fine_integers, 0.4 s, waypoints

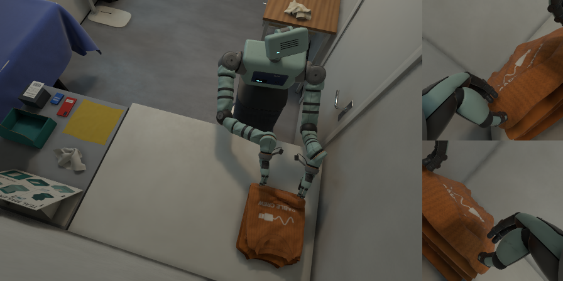R 697 25 128, 38 -1 -92, 92 -2 38, 28, tips 13 19 104, 18 60 105, 3 60 105. L 723 208 127, 35 -5 -94, -93 13 -35, 28, tips 13 -19 105, 18 -60 105, 3 -60 106. Base. Camera 1067 -180 1315, -41 -6 -91, -17 99 1
69697,2479,12774,20240,19880,3927,2835,1288,1918,10412,1753,6009,10518,315,6017,10515,72332,20832,12730,-18877,21711,-3943,2825,1283,-1913,10461,1756,-5994,10513,328,-6000,10555,0,0,0

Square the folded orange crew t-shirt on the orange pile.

68894,1817,18274,22157,21404,928,2837,1272,1872,10412,1748,6016,10487,347,6062,10525,71596,21021,18249,-20251,23340,-954,2812,1279,-1881,10463,1746,-6070,10530,322,-6068,10515,-4,0,0
